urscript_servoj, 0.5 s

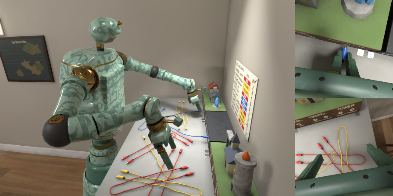R joints 54 74 -52 121 91 -92 73, 463 -361 173, 38 -1 -93, -2 -100 0, 110. L joints 62 47 -69 80 73 -71 56, 605 331 46, 41 1 -91, 1 -100 -1, 11. Torso joints 337. Base. Camera 516 -972 641, -20 91 -36, 98 20 -5
servoj([0.9441, 1.2959, -0.9011, 2.1192, 1.5823, -1.6000, 1.2716]) # right
rq_move(0) # right
servoj([1.0889, 0.8164, -1.2096, 1.3965, 1.2781, -1.2410, 0.9728]) # left
rq_move(229) # left
set_torso([0.337])
set_base([0.000, 0.000, 0.0000])

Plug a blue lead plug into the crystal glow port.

servoj([0.9442, 1.2946, -0.9013, 2.1174, 1.5824, -1.6003, 1.2707]) # right
servoj([1.0896, 0.8082, -1.2045, 1.3775, 1.2755, -1.2237, 0.9536]) # left
rq_move(255) # left
set_base([0.000, 0.000, -0.0001])
